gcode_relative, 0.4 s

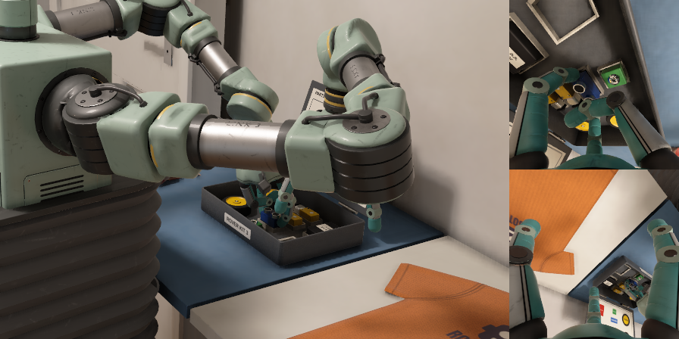R 359 -351 981, 0 0 -100, 0 100 0, 142, tips 0 -82 147, 71 41 147, -71 41 147. L 497 -62 811, 20 -3 -98, -97 11 -20, 46, tips 0 -28 103, 28 -15 148, -28 -15 148. Base. Camera -532 -1134 1494, 63 68 -37, 75 -66 6

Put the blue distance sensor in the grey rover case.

T2 G91 G1 X-0.4 Y0.9 Z-0.6 A0.0 B0.0 C0.0 S30.7
T2 M100 (index) 6.1 -2.0 1.2
